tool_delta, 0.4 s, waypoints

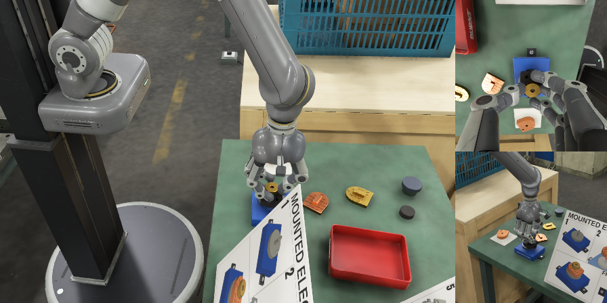R 96 680 647, -3 100 0, -99 -3 11, 25, tips 0 -22 174, 30 8 173, 0 26 178, -30 8 173. Base. Camera 1586, -1 66 75, 100 2 0

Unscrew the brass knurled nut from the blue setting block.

R501504499500503393485t500515494i500504501m500483495r500505502 B500500500
